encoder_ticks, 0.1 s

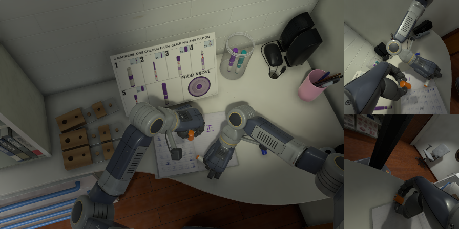R joints 5 59 -84 52 98 -86 -109, 407 23 21, 0 0 -100, -89 46 0, 29, tips 15 25 124, 24 68 125, 6 69 125, -10 40 66, -22 39 59. L joints 49 46 -60 103 66 -86 -26, 463 130 196, -1 -5 -100, -50 86 -4, 11, tips 15 -33 124, 24 -59 126, 6 -59 126, -10 -43 56, -22 -41 51. Torso joints 581. Base. Camera 127 176 1132, 39 1 -92, 6 -100 1
2103,2720,1088,2637,3163,1071,804,29,15,25,124,24,68,125,6,69,125,-10,40,66,-22,39,59,2608,2571,1366,3218,2805,1069,1757,11,15,-33,124,24,-59,126,6,-59,126,-10,-43,56,-22,-41,51,581,0,0,2048

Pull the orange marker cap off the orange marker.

2103,2719,1088,2637,3163,1071,803,27,15,27,124,24,67,125,6,67,125,-10,40,66,-21,39,59,2608,2571,1366,3218,2805,1069,1757,0,17,-45,121,22,-49,122,6,-55,124,-11,-43,56,-22,-41,51,581,0,0,2048
